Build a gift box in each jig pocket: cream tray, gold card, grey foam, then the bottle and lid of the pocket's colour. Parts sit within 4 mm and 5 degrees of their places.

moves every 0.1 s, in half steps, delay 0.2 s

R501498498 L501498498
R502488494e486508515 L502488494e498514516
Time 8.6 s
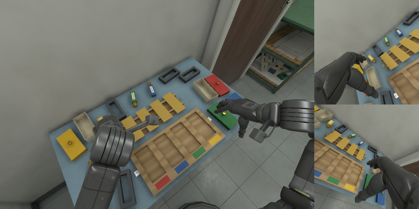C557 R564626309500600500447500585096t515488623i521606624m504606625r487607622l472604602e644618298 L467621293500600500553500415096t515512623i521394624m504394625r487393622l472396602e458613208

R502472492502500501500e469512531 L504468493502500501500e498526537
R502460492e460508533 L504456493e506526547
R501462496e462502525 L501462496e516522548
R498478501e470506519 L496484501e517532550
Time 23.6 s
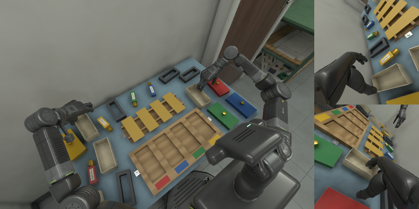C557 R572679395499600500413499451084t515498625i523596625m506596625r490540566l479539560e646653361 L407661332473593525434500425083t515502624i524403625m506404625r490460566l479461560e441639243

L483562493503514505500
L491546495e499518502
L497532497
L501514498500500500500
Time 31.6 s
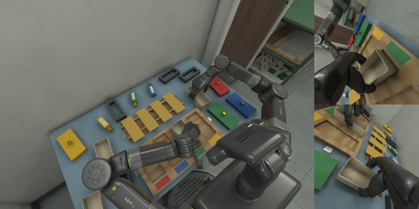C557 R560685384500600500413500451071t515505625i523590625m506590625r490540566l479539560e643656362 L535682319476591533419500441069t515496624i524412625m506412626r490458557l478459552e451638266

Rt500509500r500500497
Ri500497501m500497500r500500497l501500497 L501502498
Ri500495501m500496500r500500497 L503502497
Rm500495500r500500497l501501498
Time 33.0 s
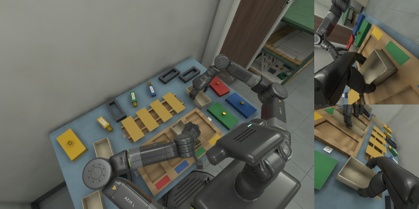C557 R560685384500600500413500451068t516506624i524589625m506589625r490542558l478541553e643656362 L535683319475591533419499441069t516495624i524412625m506411625r490458557l478459552e451639266

R498460477500498500500 Lt500501500i500499500m500498500
R496450455500496500500 L501496496t500502500i500498500m500498500
R493456428500496500500 L501486496t500502500i500497500m500497500
R493472407500494500500 L499474498t500506500i500495500m500494500r500501501l500501501
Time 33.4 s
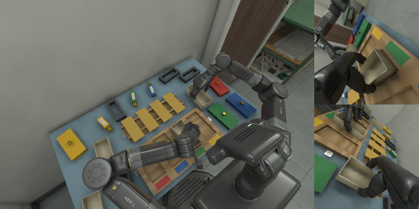C557 R560679381500600500414500450068t516506624i524589625m506590626r490542557l478542552e643654362 L535683319475591533419499441072t515496624i524410625m506410625r490458557l478459552e451639266

R493486396500494500500e519490491 L491452495i500495500m500496500r500500502l500501504
R492494394500492500500 L479434494499502498500t500501500i500499500m500500501r500501506
R491496396500492500500 L453434489495502496500t500501500i500498500m500499500
R492500400500494500500 L430446483493504496500i500499500r500500504l501500502
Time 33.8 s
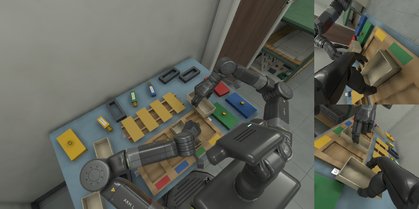C557 R558675362500600500416501446068t516506624i524589625m506590626r490542557l478542552e646652360 L534676318476591533419499441082t515502624i524405625m506405625r490458559l478460554e451636265

R492502411498496499500 L410466479491504493500r500500502
R493504421498494499500 L398484478491504493500r500500502l500500502
R495506445 L392496477489504493500e464532399
R498508468 L395498475489506493500l500500501
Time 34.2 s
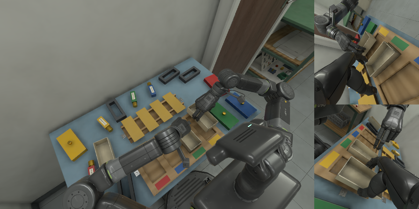C557 R557675342501600501418501442068t516506624i524589625m506590626r490542557l478542552e647652360 L518667315480594528418500443084t515502624i524404625m506404625r490459564l478460557e444634250

R500504485 L395498475489506493500r500501501
R502500494 L394498477489506495500
R501498498 L394498477487504494500l501501501
L394498477489504495500
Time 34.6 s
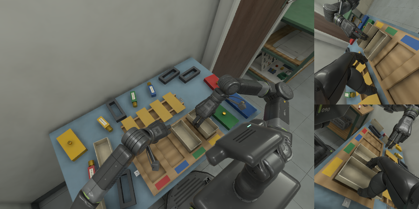C557 R557676336501600500419501441068t516506624i524589625m506590626r490542557l478542552e647652360 L496666309487597522415501447084t515502624i524404625m506404625r490460565l478460558e438641230

L394498477489506495500e499508460
L394498477489506495500e500500469
L394498477488504497500
L397498476488504497500
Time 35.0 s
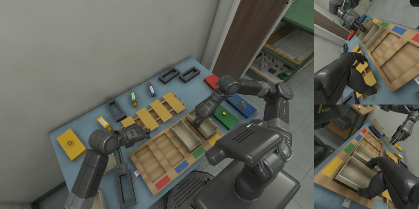C557 R557677336501600500419500441068t516506624i524589625m506590626r490542557l478542552e647653360 L474667304492599515413501450084t515502624i524404625m506404625r490460566l479461559e437645219

L399500476487506494500
L398502478489506495500
L406512480488504497500
L418524481490504497500
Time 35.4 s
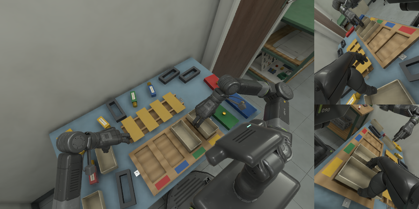C557 R557676336501600500419500441068t516506624i524589625m506590626r490542557l478542552e647653360 L451667299497600507412501453084t515502624i524404625m506404625r490460566l479461559e437646216

L441540488492502498500
L463550492496502501500e499508504
L483542495
L494526498499500502500
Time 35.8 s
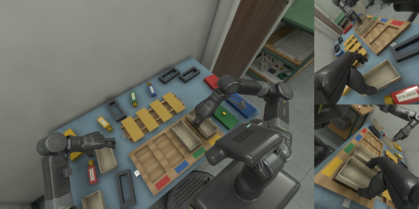C557 R557676336501600500419501441068t516506624i524589625m506590626r490542557l478542552e647653360 L436673295501600501411501455084t515502624i524404625m506404625r490460566l479461559e437648219

L502514499
hold
hold
hold
